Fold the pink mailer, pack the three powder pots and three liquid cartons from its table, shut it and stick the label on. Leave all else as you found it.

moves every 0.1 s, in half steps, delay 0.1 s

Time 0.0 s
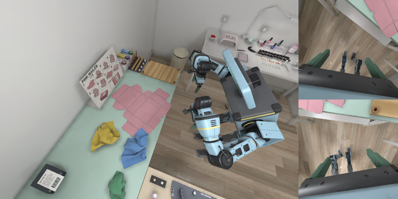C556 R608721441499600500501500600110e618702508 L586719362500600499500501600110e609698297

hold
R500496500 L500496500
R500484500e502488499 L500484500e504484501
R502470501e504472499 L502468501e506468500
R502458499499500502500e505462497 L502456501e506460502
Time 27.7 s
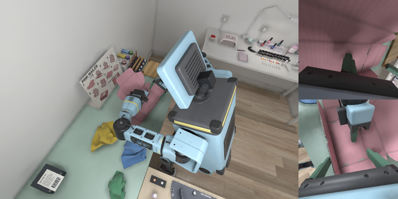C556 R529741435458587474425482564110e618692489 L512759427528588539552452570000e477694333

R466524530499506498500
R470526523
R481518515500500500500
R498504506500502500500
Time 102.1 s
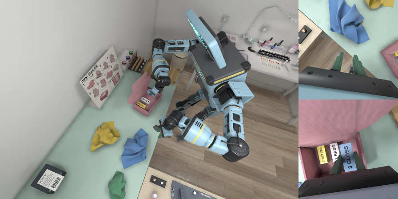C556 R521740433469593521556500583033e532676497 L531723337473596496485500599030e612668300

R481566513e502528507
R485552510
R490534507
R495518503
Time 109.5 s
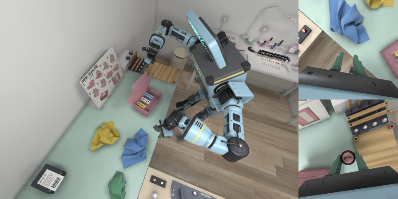C556 R513721488477597512547501588040e550668555 L531723337473596496485500599030e612668300

R610512424501510498500
R594512409501510498500
R569512391499508498500e441498387
R530514377498506499500e447496368
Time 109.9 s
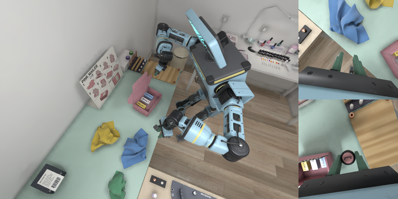C556 R534724470479597514554500584040e541669542 L531723337473596496485500599030e612668300

R493516373500504500500
R466516373
R451516377
R444516379
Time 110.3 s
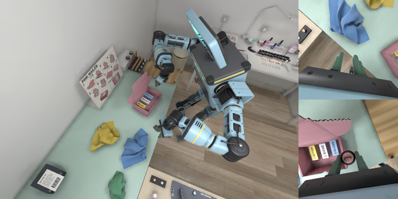C556 R532727443480597515556499583040e532669514 L531723337473596496485500599030e612668300

R442516379e502508386
R442514379e512506382
R443518383e521512387
R453536403e524522403
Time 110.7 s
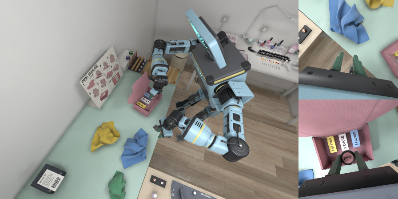C556 R520730417480597515556499583040e533672488 L531723337473596496485500599030e612668300

R468550432
R480538461
R490516485499500502500
hold
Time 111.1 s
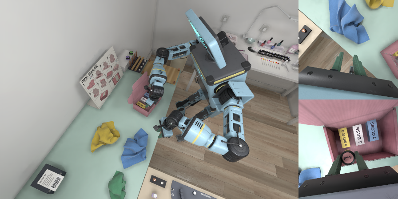C556 R514738404479597514556500583040e538677472 L531724337473596496485500599030e612668300

R498502501
hold
hold
R501528498
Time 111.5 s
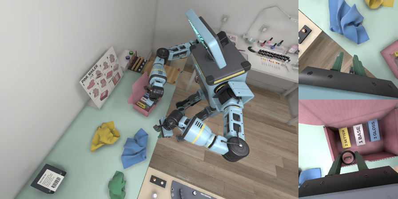C556 R514738404479597514556500583040e538677471 L531723337473596496485500599030e612668300

R501558496500502500500
R503570497
R502564499
R498550501
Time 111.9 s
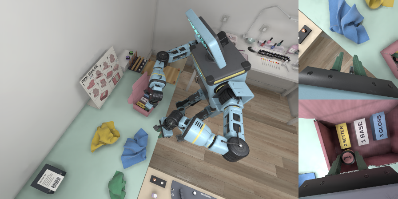C556 R514750404479597515557499582040e539683470 L531724337473596496485500599030e612668300

R493536504
R494518505
hold
hold
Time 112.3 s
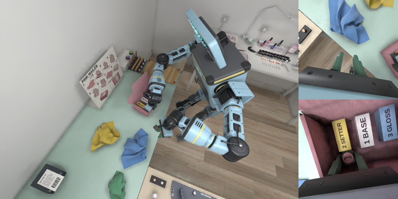C556 R513756405479597515557500582040e540688469 L531723337473596496485500599030e612668300

hold
R500500500500500500514
R500500500500500500508
hold
hold
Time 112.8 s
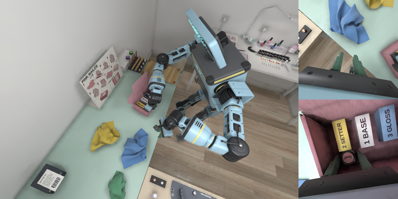C556 R513756405479597515557500582050e540688470 L531723337473596496485500599030e612668300

R500490500e498488499
R498444499e493462504
R499396504e487438515
R508380521e482432534
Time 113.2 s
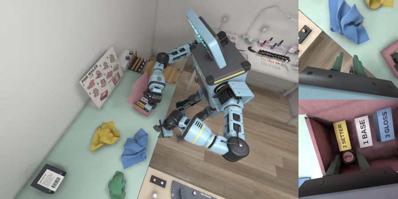C556 R513751404479597515557500582048e539684470 L531723337473596496485500599030e612668300

R521394548e477440558
R535432579
R547468603
R553486618
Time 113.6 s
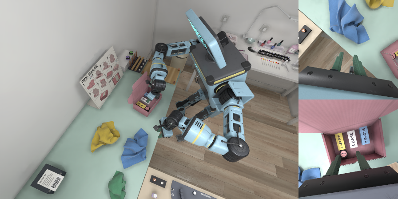C556 R517729414479597514557500582048e534672482 L531724337473596496485500599030e612668300

R556488623501500498500e491490616
R558488623e501484619
R556490623
R543490625501500498500
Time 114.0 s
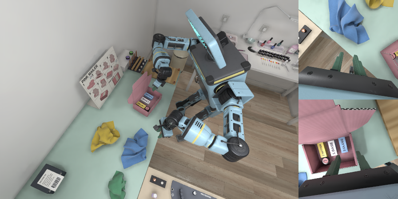C556 R529726440479597514556501583048e532669508 L531723337473596496485500599030e612668300

R527490629501498498500
R497490630501496498500e548494635
R467492626501494498500e561492633
R437494615502492499500
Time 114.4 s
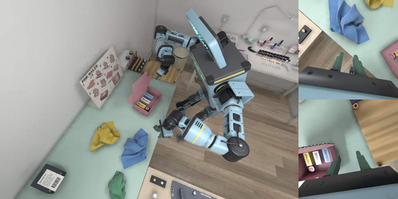C556 R534724467479597513555501584048e538668536 L531723337473596496485500599030e612668300

R418494603502490499500
R407494596502490499500
R406496593502490501500
R405496591501490502500
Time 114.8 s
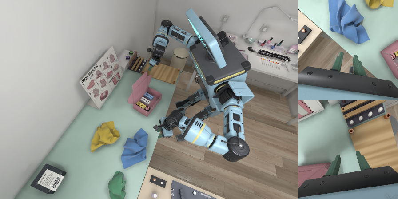C556 R518722490479597512549500587048e551669557 L531723337473596496485500599030e612668300

R402494592502490501500e526500526
R402494592500490500500e516496515
R403494590499490502500e510498509
R405498591501490502500e500502500
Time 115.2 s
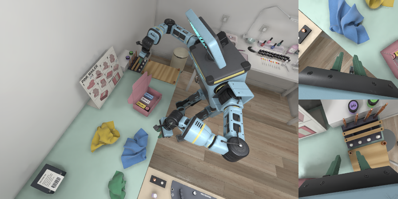C556 R497721510478597510542500591048e557670564 L531724337473596496485500599030e612668300

R406504591502490501500e490502491
R411520589
R423536584499496502500
R451530554
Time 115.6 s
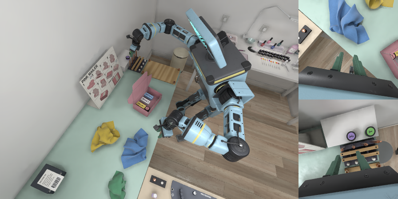C556 R476722531477597509536500593048e556670562 L531723337473596496485500599030e612667300

R479512521
R493502502
R498502499
hold
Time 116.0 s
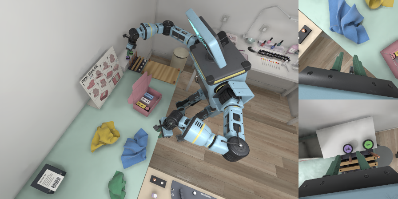C556 R470725538476597509535500594048e554672561 L531723337473596496485500599030e612668300

hold
R494528500500500500513
R487556502
R484568504
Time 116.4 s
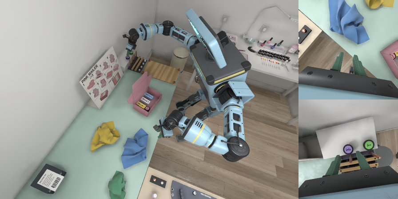C556 R469728538476597509535500594055e554673560 L531723337473596496485500599030e612667300

R484562504
R491546504e489512488
R496528501
R498510501
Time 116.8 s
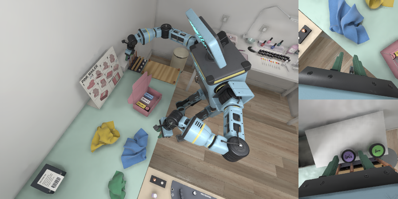C556 R466741539476597509535500594061e551678557 L531723337473596496485500599030e612667300

R499504502
hold
hold
R499502502500500500475
hold
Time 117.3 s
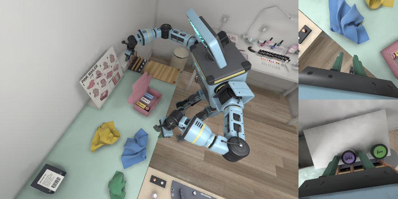C556 R466742539476597509535501594061e551678557 L531723337473596496485500599030e612667300

R500502500
hold
hold
hold
R501480498
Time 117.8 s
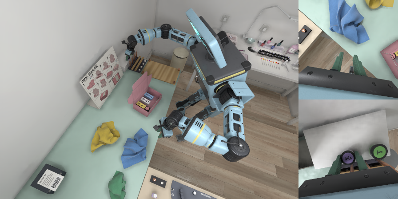C556 R466742539476597509535500594040e551678557 L531723337473596496485500599030e612667300

R503442497
R517412484
R542410458
R564428438502502501500
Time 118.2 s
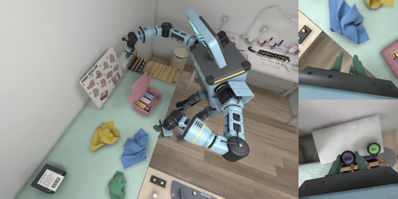C556 R467731538476597508535501594040e553674559 L531723337473596496485500599030e612667300

R581450424502504499500e521478521
R589474418501506498500e516482515
R592494414499508498500e510490509
R592502412499510498500
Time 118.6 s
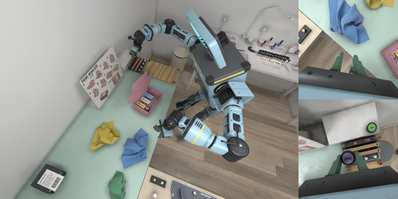C556 R484720522475596510537500593040e557670564 L531724337473596496485500599030e612668300

R594508413499510498500
R593506411499510498500
R593508411499510498500
R593508411499510498500e467492463
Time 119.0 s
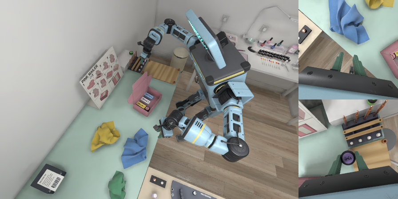C556 R504721503477597511544500590040e556670563 L531723337473596496485500599030e612668300

R593508411499510498500
R591508410498510499500
R588510407498510499500
R574508399501508498500e438498405
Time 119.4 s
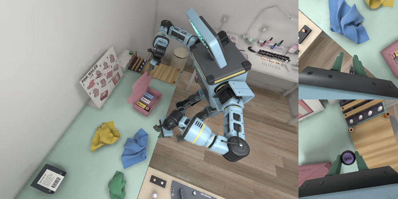C556 R524723484478597512551500586040e548669553 L531724337473596496485500599030e612667300

R554512389501508498500e438492384
R527514381
R499516377498504499500
R477518381
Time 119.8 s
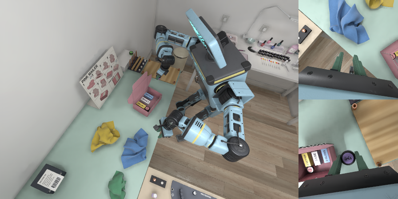C556 R536725461479597514556500583040e535668528 L531723337473596496485500599030e612667300

R460518382499500502500
R451518383e492508385
R448518385e501506390
R455526399e507514404
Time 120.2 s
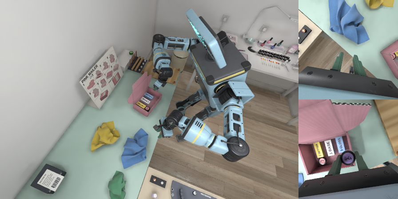C556 R529729435480597515557499582040e531671502 L531724337473596495485500599030e612668300

R466544423
R479548452
R486528477499500502500
R492510493
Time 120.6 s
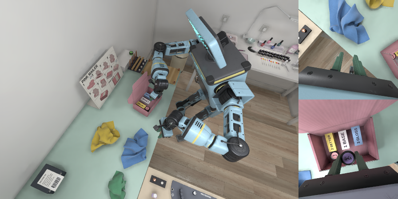C556 R522737417479597515557500582040e534676485 L531724337473596496485500599030e612668300

hold
hold
hold
hold
R507528496
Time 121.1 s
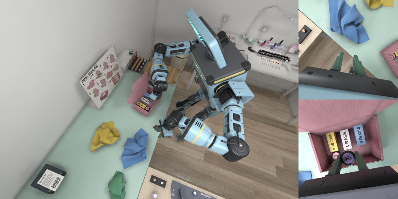C556 R520738416479597515557500582040e534677484 L531723337473596496485500599030e612668300

R512558493
R510570493
R503564497e505528491
R500546500e503518497
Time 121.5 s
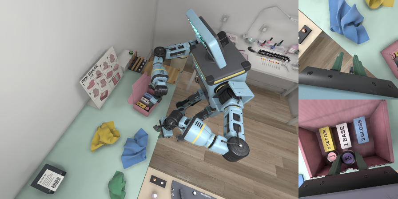C556 R522750415479597515557500582040e535683482 L531724337473596496485500599030e612668300

R497526503
R494516505
R494514505
R498508501
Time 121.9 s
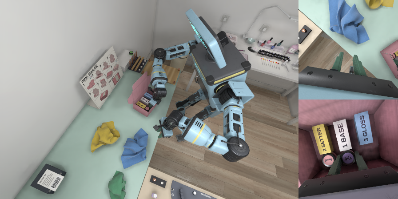C556 R521756416479597515557500582040e535686482 L531723337473596496485500599030e612668300

hold
R500500500
hold
R500500500500498500515
R500500500500498500508
R500500500500500500500
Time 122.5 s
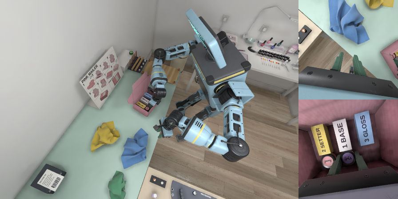C556 R521756416479597515556500583044e535686482 L531723337473596496485500599030e612668300

hold
R500490500
R498444499
R499396504
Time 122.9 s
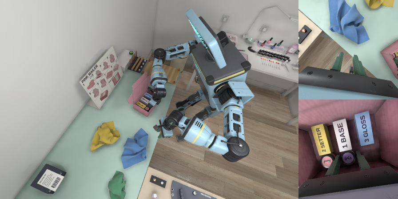C556 R521756416479597515556500583048e535686482 L531724337473596496485500599030e612668300

R506382521e489432530
R516394544e488434547
R531428578e488456576
R543464609501500498500e491478602
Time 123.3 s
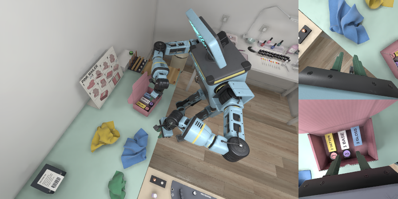C556 R523733420478597514556501583048e533673488 L531723337473596496485500599030e612668300

R547480622e499486618
R547484624e507488617
R536486625501500498500
R523488628
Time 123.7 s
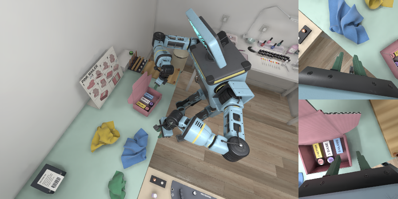C556 R533726445478597513556501583048e532669512 L531723337473596496485500599030e612667300

R500488629501496498500
R479490629501494498500
R456494622502494499500e567496626
R438496613502492499500e568496601
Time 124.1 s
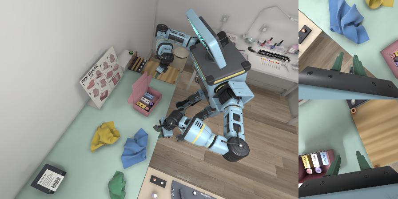C556 R533723473479597512554501584048e541669542 L531723337473596496485500599030e612668300

R429494608502492499500e567502584
R425494607502492501500e565504571
R423496607502492501500
R423498607500490500500
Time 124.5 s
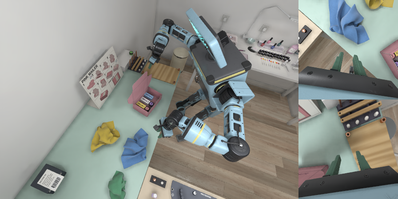C556 R518722497478597512548500588048e556669562 L531723337473596496485500599030e612667300

R423494605500490500500
R423494605501492502500
R423496605501492502500
R423496605502490501500
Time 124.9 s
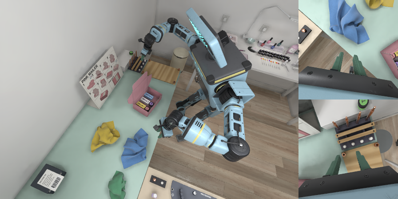C556 R501721520478597510542500591048e565670570 L531723337473596496485500599030e612667300

R423498605502490501500
R425504605501492502500e496496499
R435520602
R448530593500498500500
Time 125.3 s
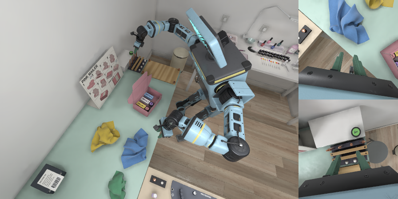C556 R485721543476597509536500593048e566671571 L531724337473596496485500599030e612668300

R468524559500498500500
R485512523
R496502501
R499500498
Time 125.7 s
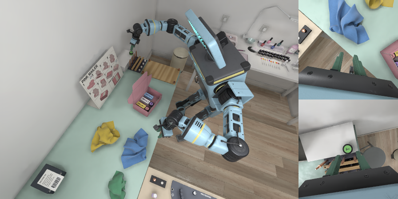C556 R477726557476597509535500594048e564672570 L531723337473596496485500599030e612668300

hold
hold
R494528498500500500513
R488556499
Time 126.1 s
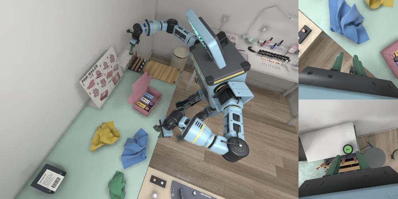C556 R477726557476597509535500594050e564672570 L531723337473596496485500599030e612668300

R483568501
R484562504
R489546503
R493528502
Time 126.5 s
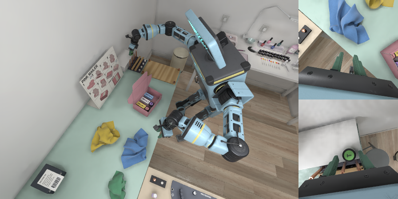C556 R473740557476597509535500594061e561677567 L531724337473596496485500599030e612668300

hold
R500502500
hold
hold
R500500500500500500475
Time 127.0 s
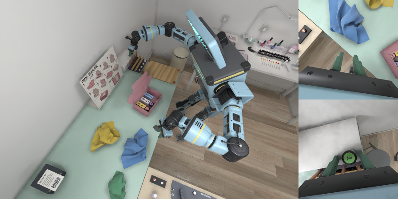C556 R473742558476597509535500594061e560678567 L531723337473596496485500599030e612668300

hold
hold
hold
R501494498
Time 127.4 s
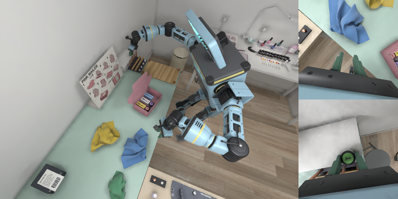C556 R473742558476597509535500594040e560678567 L531723337473596496485500599030e612668300

R501456496e503478503
R507416490e512468510
R528406462e517468513
R551420432e522474517
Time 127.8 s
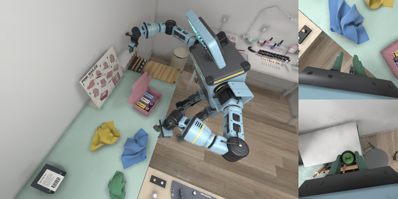C556 R475731555476597509535500594040e561674568 L531724337473596496485500599030e612668300

R564442410500504500500
R575472399501506498500
R577486393500508500500
R580500392499508498500
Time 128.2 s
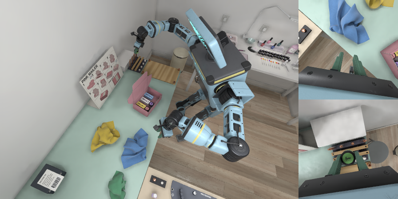C556 R489720535476596510538500593040e566671571 L531724337473596496485500599030e612668300

R582508391499510498500e484494489
R580510390499510498500e476492483
R580508390498510499500e466494473
R580506390498510499500e455496462
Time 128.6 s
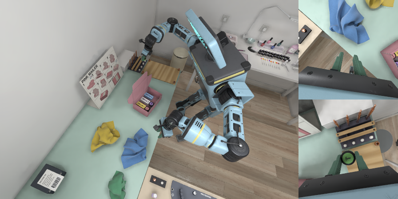C556 R506721512477597511544500590040e563670569 L531723337473596496485500599030e612668300

R580508390499508498500e444496448
R581508388499508498500e436494433
R579508388499510498500e431494421
R574510388499508498500e430496406
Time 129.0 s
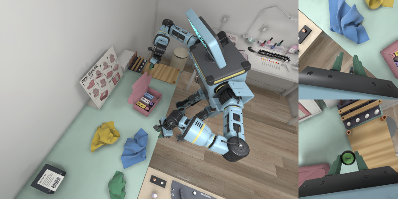C556 R524722488478597512551500586040e552668558 L531723337473596496485500599030e612668300

R563512383501508498500e427500385
R547512376500508500500e433500372
R523518371e446504363
R501522369498502499500
